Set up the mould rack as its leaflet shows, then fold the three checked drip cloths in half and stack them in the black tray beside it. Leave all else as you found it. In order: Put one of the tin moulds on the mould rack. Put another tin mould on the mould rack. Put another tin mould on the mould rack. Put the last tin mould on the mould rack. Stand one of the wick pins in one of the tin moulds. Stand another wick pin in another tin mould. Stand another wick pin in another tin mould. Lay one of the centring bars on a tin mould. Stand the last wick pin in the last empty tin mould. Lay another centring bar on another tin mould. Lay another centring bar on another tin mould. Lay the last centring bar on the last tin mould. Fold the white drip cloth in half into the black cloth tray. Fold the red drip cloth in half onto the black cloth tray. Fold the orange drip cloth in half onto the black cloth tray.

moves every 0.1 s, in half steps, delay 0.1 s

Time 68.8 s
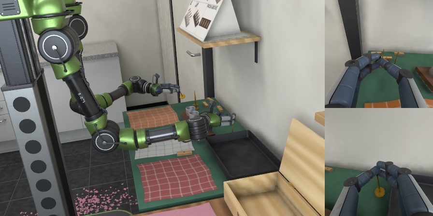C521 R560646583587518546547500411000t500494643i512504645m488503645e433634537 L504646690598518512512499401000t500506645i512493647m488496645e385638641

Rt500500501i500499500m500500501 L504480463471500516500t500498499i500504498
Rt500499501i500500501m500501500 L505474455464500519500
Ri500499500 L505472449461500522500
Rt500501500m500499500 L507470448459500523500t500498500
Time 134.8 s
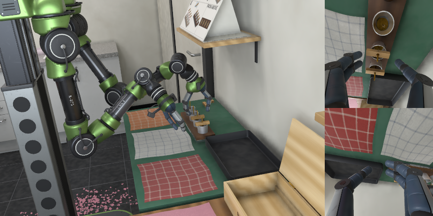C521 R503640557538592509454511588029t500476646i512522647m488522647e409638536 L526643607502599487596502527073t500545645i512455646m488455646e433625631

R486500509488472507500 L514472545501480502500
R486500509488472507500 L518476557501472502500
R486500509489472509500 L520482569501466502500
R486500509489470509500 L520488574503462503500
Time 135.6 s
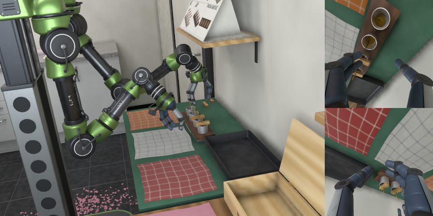C521 R499640559526596507427515567029t500476646i512522647m488522647e407638535 L532639628503599490580504560073t500545645i512455646m488455646e440622636

R485500510491472508500 L517500584504452502500
R485500507491470508500 L517502584503452503500
R486500509489470509500 L517504584503452503500
R486500509489470509500 L517506584503452503500
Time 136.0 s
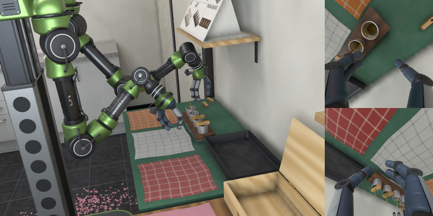C521 R497641561521598506417515553029t500476646i512522647m488522647e407638535 L535639642504600492561504579073t500545645i512455646m488455646e444619639

R486500511491470508500 L516512583504452502500
R486500511492470506500 L513518582504452502500
R486500511492470506500 L510524582505454503500
R486500511495470507500 L507530582504454505500
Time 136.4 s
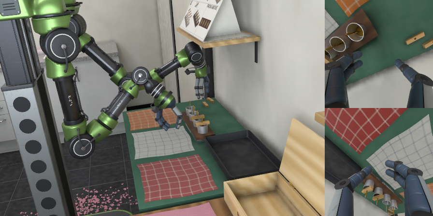C521 R495641562516599504408513538029t500476646i512522647m488522647e407638535 L538642655504600495538503593073t500545645i512455646m488455646e448616643

R486500511495470507500 L507534582503454503500
R487500513495468507500 L509536580503454503500
R487502513495468507500 L507536582504454502500
R487502513495468507500 L508534579504456502500
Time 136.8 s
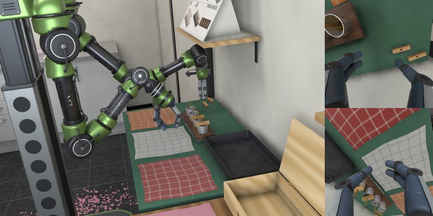C521 R493641564511599503403511521029t500476646i512522647m488522647e406638535 L539648668503600497513503599073t500545645i512455646m488455646e452613648

R488502510497470505500 L505536573504458502500
R488500510497470505500 L506536565504462502500
R488500510497470505500 L506538552501470502500
R488500510497470505500 L504538540501476502500
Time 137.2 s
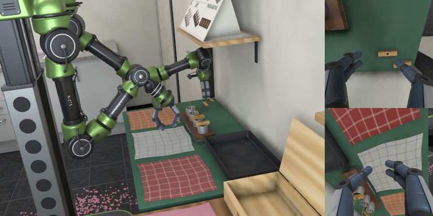C521 R491641566508600502400508504029t500476646i512522647m488522647e406638535 L541654679502600499491501600073t500545645i512455646m488455646e456609652

R489500512497474505500 L503538529501482502500
R490500510497478505500 L502536522502484499500
R491500508497482505500 L500530516502488499500
R494500505498484504500 L500524513502492499500
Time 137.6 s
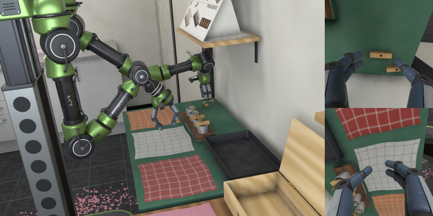C521 R490642568504600501401504491029t500476646i512522647m488522647e407638535 L541660683502600500481500598073t500545645i512455646m488455646e458606654

R495500504 L501514507
L500506503500498500500
hold
hold
